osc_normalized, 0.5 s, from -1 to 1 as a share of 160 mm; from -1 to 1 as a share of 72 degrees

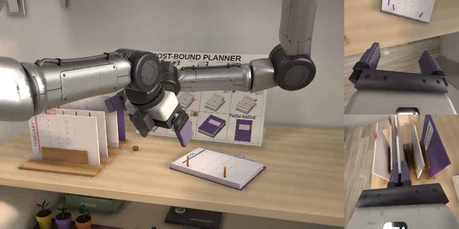R 345 129 919, 44 80 -41, 87 -49 0, 4. L 60 46 926, 34 -40 -85, -77 -64 0, 94. Base. Camera -636 216 1184, 92 -25 -29, -26 -96 -1

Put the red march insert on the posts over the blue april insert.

[-0.359, -0.628, 0.110, 0.045, 0.050, -0.021, 1.00, 0.000, 0.000, 0.000, 0.000, 0.000, 0.000, -1.00, 0.000, 0.000, 0.000]
